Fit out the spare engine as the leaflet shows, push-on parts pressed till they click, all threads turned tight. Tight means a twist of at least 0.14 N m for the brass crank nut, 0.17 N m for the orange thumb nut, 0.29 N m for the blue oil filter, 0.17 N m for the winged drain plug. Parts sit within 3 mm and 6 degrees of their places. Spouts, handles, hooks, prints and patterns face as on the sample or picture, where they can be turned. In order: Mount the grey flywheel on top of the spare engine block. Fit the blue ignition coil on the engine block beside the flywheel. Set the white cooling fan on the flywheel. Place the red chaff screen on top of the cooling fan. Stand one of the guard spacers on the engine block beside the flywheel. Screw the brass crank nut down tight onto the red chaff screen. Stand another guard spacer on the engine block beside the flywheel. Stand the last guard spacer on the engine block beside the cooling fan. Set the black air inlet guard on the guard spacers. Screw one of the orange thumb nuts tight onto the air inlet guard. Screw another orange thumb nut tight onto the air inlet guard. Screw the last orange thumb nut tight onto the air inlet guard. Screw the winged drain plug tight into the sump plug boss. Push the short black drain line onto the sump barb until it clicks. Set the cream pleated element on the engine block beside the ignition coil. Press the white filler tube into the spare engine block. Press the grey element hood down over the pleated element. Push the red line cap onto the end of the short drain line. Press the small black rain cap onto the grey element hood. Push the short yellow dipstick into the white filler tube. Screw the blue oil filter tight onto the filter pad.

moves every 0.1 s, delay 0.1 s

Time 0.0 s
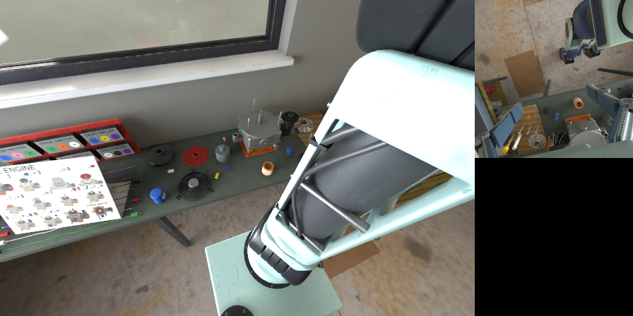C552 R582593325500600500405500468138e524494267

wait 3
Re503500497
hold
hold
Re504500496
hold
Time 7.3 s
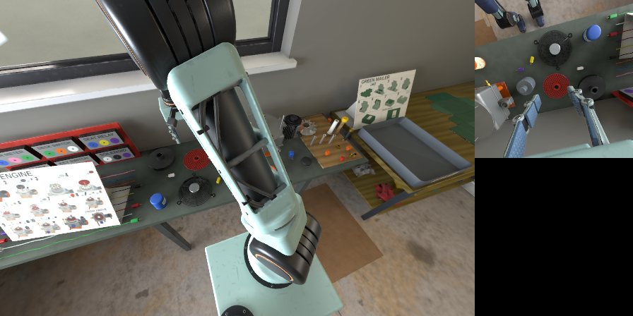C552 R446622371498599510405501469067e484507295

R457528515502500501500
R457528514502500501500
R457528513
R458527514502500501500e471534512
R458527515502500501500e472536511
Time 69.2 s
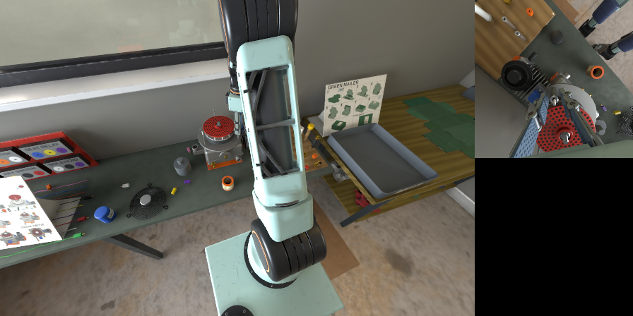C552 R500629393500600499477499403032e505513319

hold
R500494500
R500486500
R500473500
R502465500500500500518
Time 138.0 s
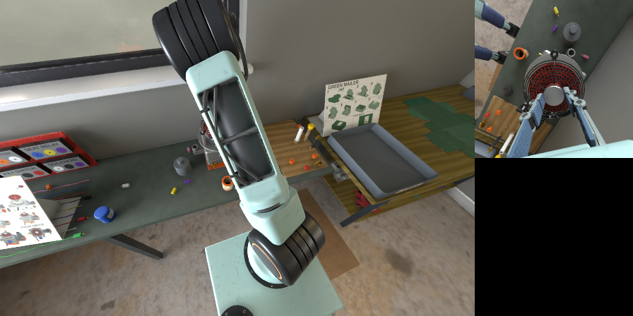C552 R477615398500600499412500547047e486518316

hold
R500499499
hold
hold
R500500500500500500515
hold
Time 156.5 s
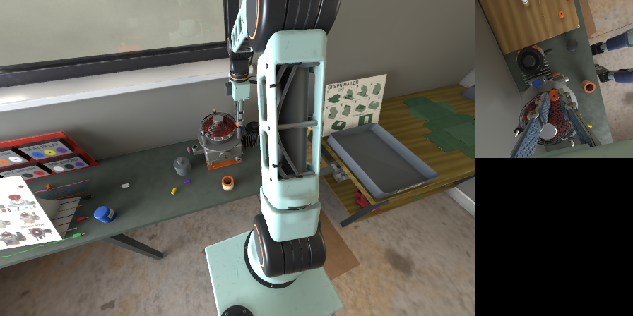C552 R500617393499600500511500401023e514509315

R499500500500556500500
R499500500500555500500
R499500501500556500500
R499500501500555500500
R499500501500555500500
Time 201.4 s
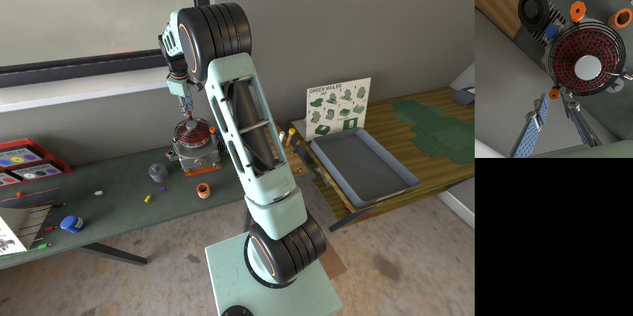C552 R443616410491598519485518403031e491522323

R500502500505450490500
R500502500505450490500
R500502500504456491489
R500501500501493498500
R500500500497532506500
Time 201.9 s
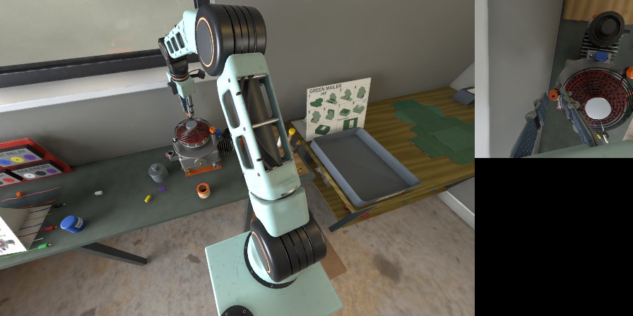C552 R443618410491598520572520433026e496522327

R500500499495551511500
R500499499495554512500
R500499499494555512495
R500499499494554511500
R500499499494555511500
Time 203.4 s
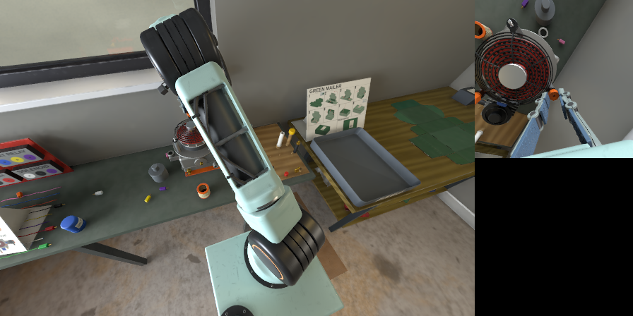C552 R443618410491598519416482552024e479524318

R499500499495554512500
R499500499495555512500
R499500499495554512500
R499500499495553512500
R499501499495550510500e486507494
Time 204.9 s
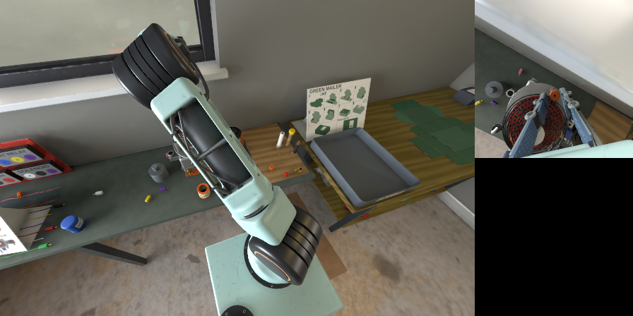C552 R443618410490597520534484593031e471526314

R501498500505449489500
R500498499505449489500
R500499500505448489500
R500500500505449489500
R500501501505449490500
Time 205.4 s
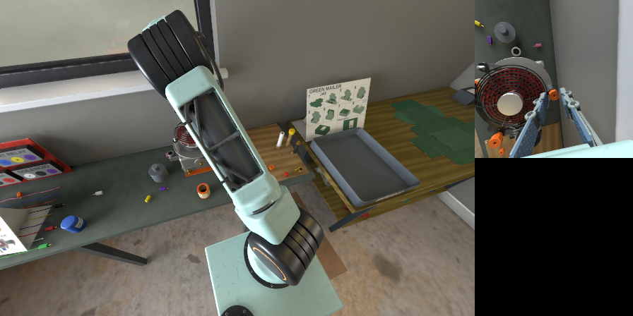C552 R443617409490598520449478583031e477524316

R500502500504449490500
R501502500504449489500
R500502501505449489500
R499501500504456491489
R500501500501493499500
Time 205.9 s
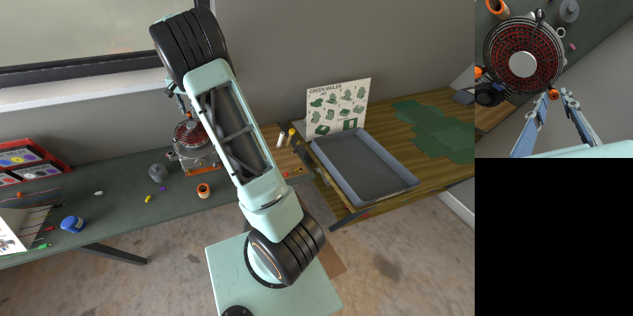C552 R443618410491598519401492494031e483523320

R500500500497531507500e491502495
R499500500495549510500
R499500500495553511500
R500501500496552511495
R500501500496548511500
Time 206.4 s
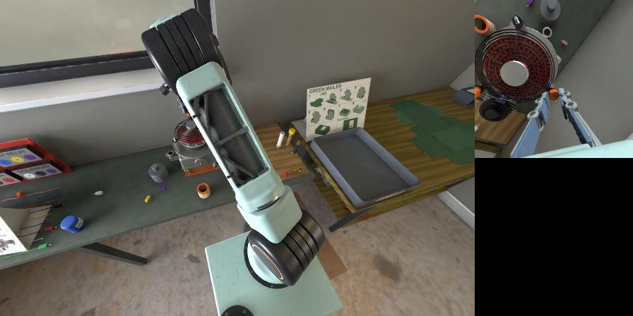C552 R443618410491598519413483546024e479524318

R500501500498530507500
R500501500499511503500
hold
R500501500500500500500
R499501500500501500490
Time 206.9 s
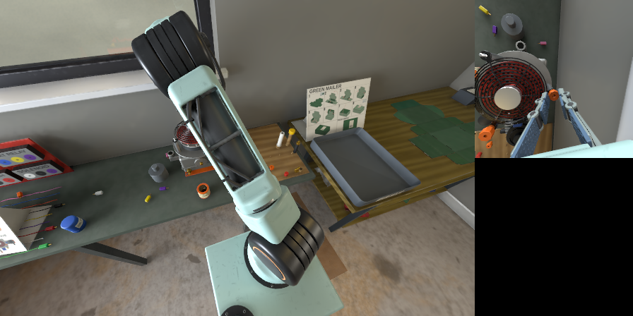C552 R443618410490598519445478580024e477524317

R499501500499508501500
R500501500499515503500
R500501500498519504500
R500501500498520505500
R500501500497519505500
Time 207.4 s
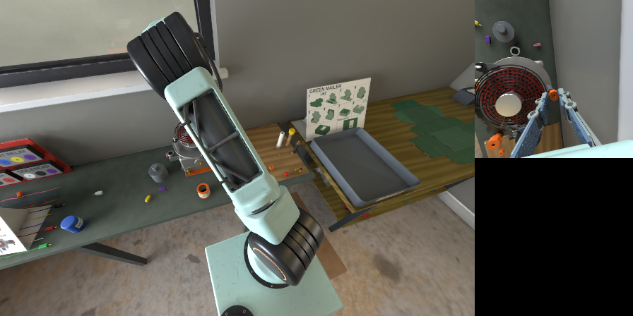C552 R443618410491597520462478590023e475525316

R500501500497519504500
R499501499497520504500
R500501499497519504500
R500501499498512503500
R500501500498505502500
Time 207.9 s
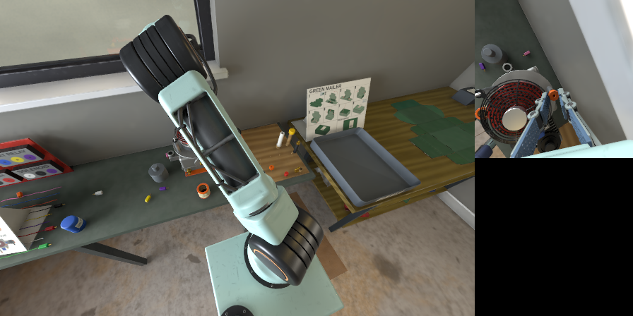C552 R443618410491597521496479598023e473525314

hold
hold
R500501499499501501510
R500501499499501501508
hold
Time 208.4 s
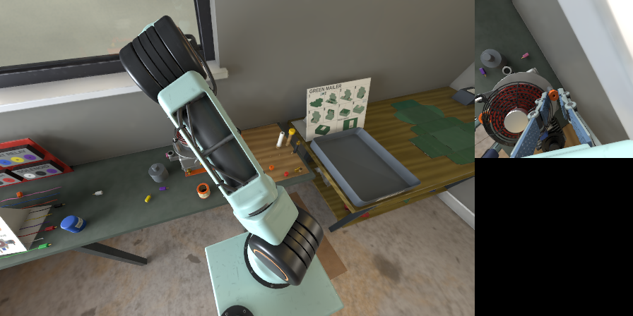C552 R443618410490597521501479598028e473525314

R500500501
hold
hold
R500493500
R500485500500499499516
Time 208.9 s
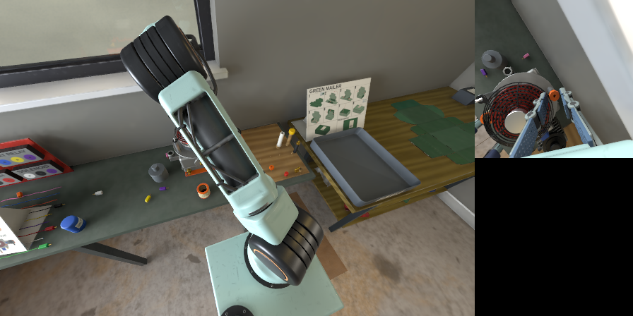C552 R443618410490597520501480598031e473526315

R503473499500495498500
R508467497500491498500
R524476492499487497500
R539492486499483496500
R547503483499482495500
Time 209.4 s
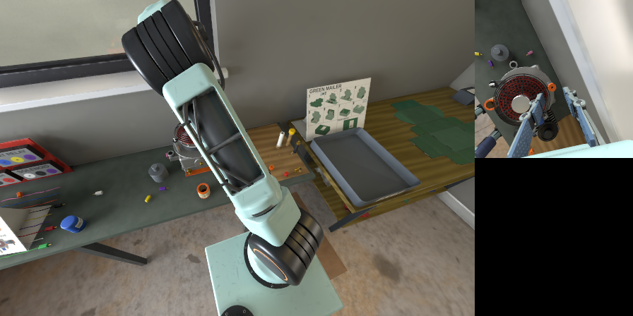C552 R450606407491598518485481597047e480518311

R550506481499481495500
R550508481499482496500
R551509482499481496500
R550508482498481495500
R549508481498482495500
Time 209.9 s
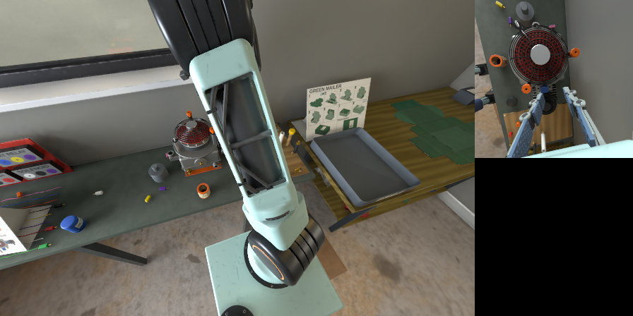C552 R474609398492599515454483587047e492509306

R549508482499482496500e518490493
R551508482499481496500
R549508482498481496500
R550508481498482496500
R550508481498482497500
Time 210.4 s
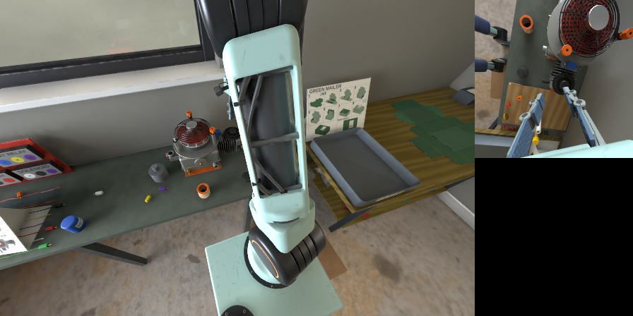C552 R501613388495599511425489565047e503504302

R550508481498481497500
R550508482498481496500
R550508482498481496500
R548513482498481497500
R542520485498481498500
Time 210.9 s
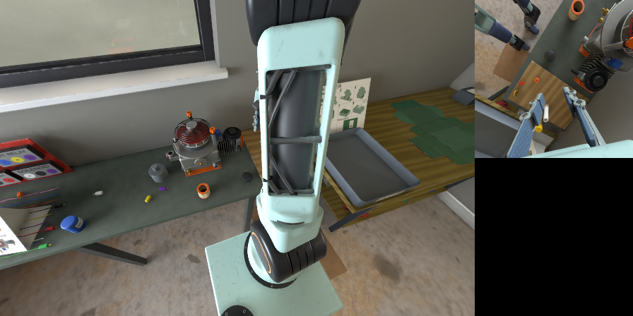C552 R528618378497600506407495536047e513501301

R531532489498482497500
R521545492498483497500
R509552497498486498500
R503555499498488498500
R500553500499489499500
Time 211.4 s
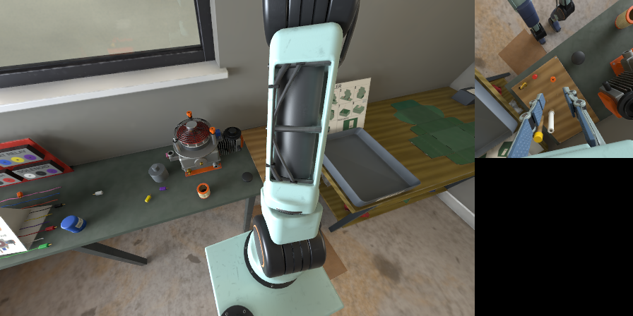C552 R543638372499600502400499504047e518507313

R500550500500489499500
R500543500500492499500
R500535500500495499500
R500523500
R500513500
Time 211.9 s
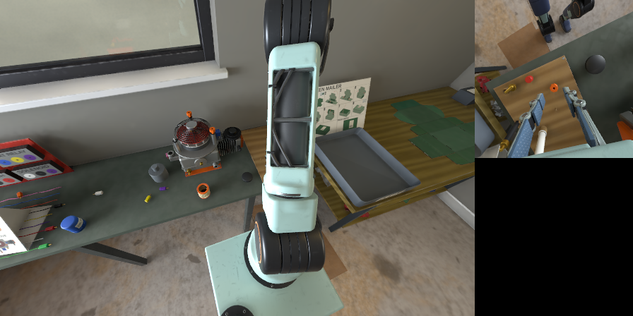C552 R543663372501600500401501487047e522519329

R500505500
R500502500
hold
hold
R500504500500499501500
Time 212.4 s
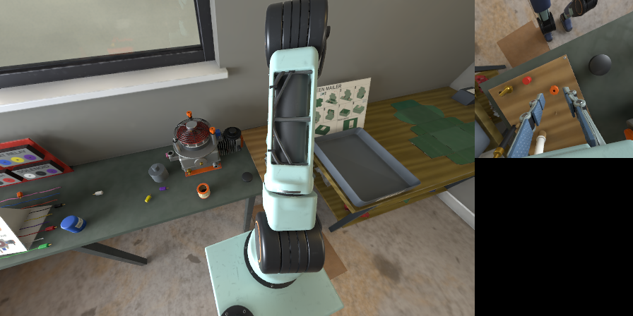C552 R543666372501600500401501487047e523521331

R500508500500498501500
R500514501499497501500
R499517501499497501500
R500515500
R500509500
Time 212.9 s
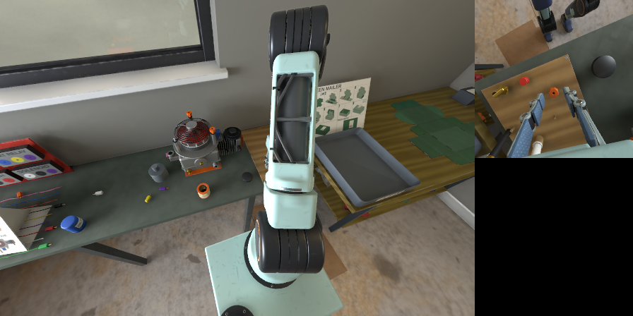C552 R543672372499600499401499483047e525525334

hold
R500501500
hold
hold
R500500500500500500460
R500500500500500500460
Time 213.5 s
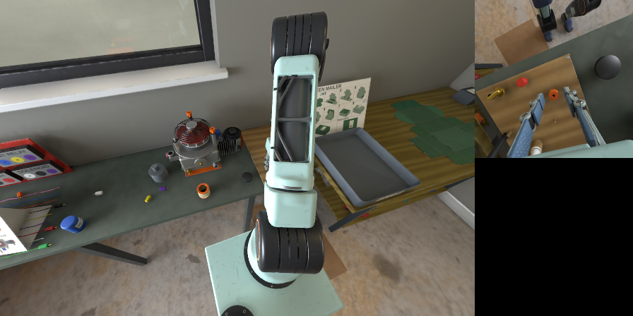C552 R543674372499600500401499483047e526527336

R500500500500500500460
R500500500500500500461
hold
hold
hold
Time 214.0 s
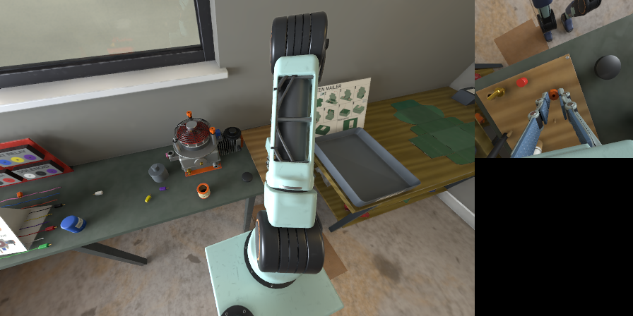C552 R543674372499600500401499483023e526527336

hold
R499494500
R498486499500498500500
R490478496500495500500e487484485
R480472493500491500500
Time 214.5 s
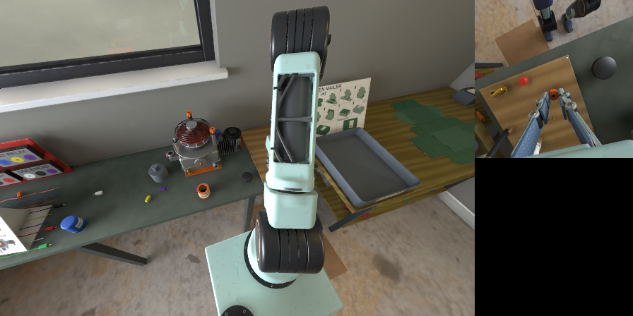C552 R542670372499600500402499481022e525525334

R469470489500487499500
R462470487500483499500
R459470486499481500500
R460471486499482501500
R460471486500482501500
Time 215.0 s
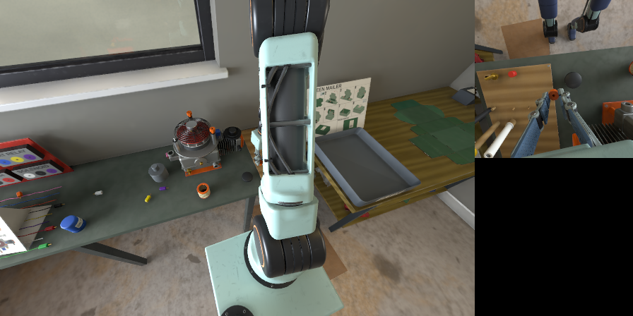C552 R524654365500600500411500454022e515512319

R460471486500482500500
R459471486499482500500
R459472487499482500500
R458471490499482500500
R459472493500482500500
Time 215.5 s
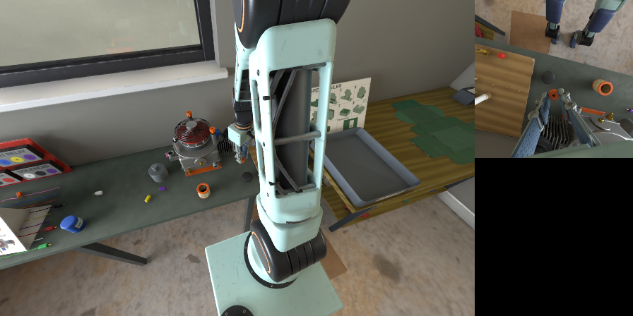C552 R502638358500600500432500427022e510502302

R458472498500481501500
R458473502499482501500
R457473507499482500500
R457475510500482500500
R456474511500481501500
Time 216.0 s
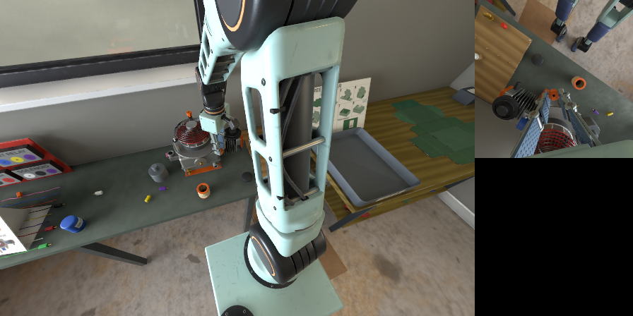C552 R479623359501600500461500408022e507500294

R456474511500481501500
R457474512500482500500
R457475512500482500500
R457475512500482501500
R457474511500482501500
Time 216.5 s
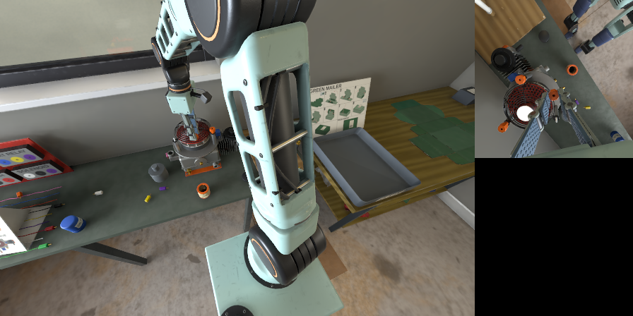C552 R453607366500600499499499400022e499504300

R457475511501482500500
R458478511501482500500
R468496509500484500500
R479514506500486501500
R490526504500490501500
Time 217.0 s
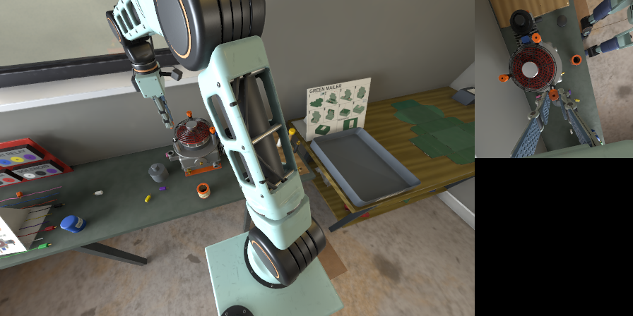C552 R435600371501600500528499404022e492509306

R497528501e493505504
R500521500500499500500
R500512499
R501506500
R501503500
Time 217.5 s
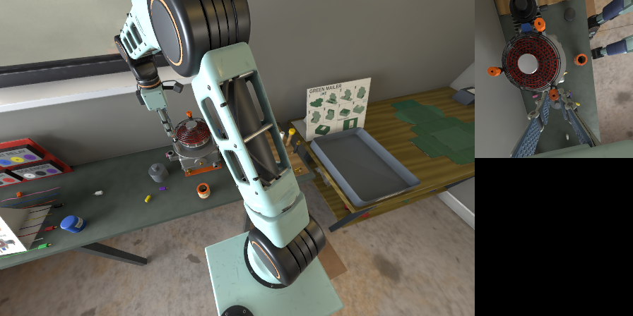C552 R433611371501600500535499406022e488513309

hold
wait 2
R500501500
R499503500
R499505500501499501500
R500506500
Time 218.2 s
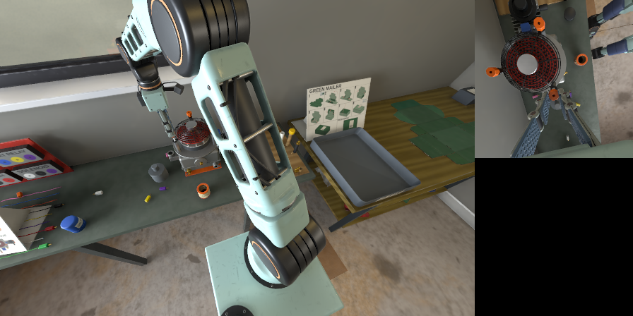C552 R433612371501600500534499406022e488513310

R501505500
R500506500
R500506500
R500507500
R500506500
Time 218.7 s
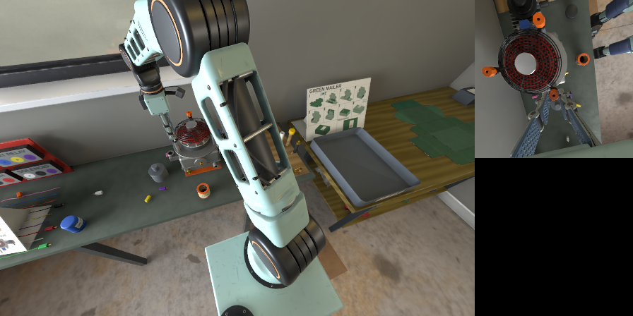C552 R433615371500600500535501406022e488513310

R500506500
R500505500
R500505500
hold
R500500500500500500500
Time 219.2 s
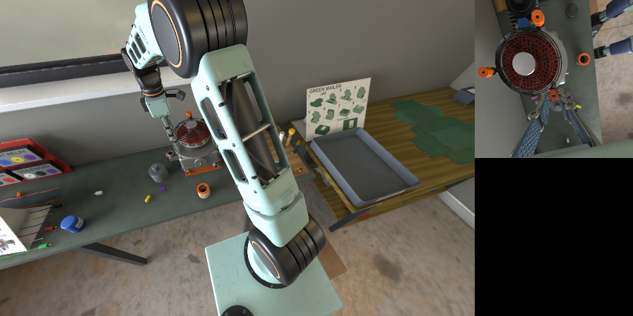C552 R433617371500600500535500406022e487514311

hold
hold
hold
hold
hold
R500501501500523500500
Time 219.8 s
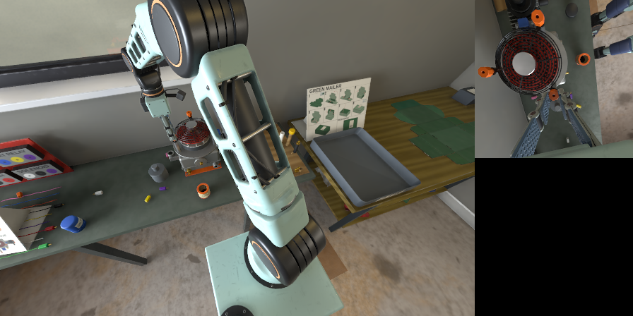C552 R433617371500600500535500406022e488514311

R500502501500546501500
R500502501500553501500
R500502500500554501500
R500502500501555501500
R500501500500554501500
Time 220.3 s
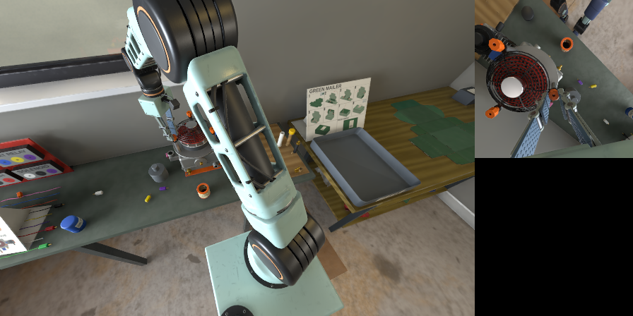C552 R433617371500600500462500407022e484514308

R500501500500555501500
R500501500501555501500
R500501500500555501500
R500501500500554501500
R499501500500554501500e487503490
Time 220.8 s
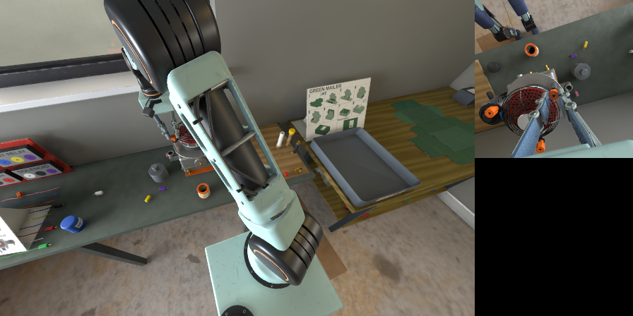C552 R433617371500600500401500484022e479514304

R499501500500555501500
R499501499501554501500
R499501499501555501500
R499501499501554501500
R499501499501554501500
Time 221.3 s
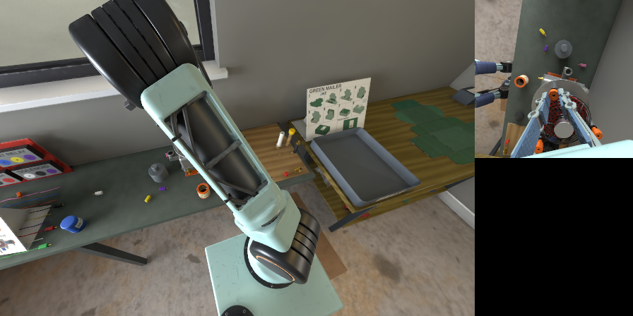C552 R433617371501600500435500576022e473516299

R499501499501555501500
R499501499501554501500
R498501499501554501500
R498501499501551501500
R498501499502532501500
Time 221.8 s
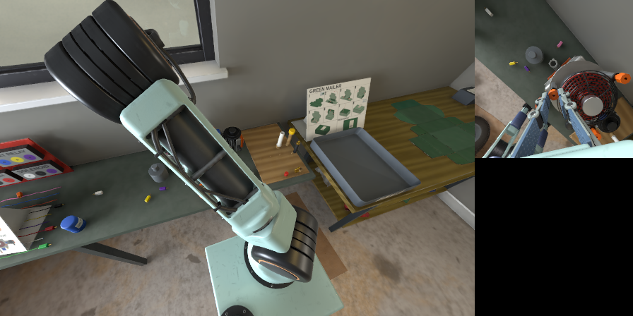C552 R433617371501600499531500595022e467519296

R498501500502511500500
hold
R498501500501500500500
R499500500500500500500
hold
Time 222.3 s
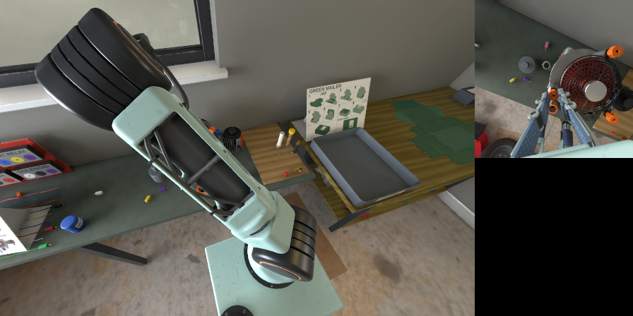C552 R433617371500600500557500582022e465520294

hold
hold
R500500500500500500500
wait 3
R500500500500500500510
R499500500500500500509
R499501500501497500500
R499500500501479500500
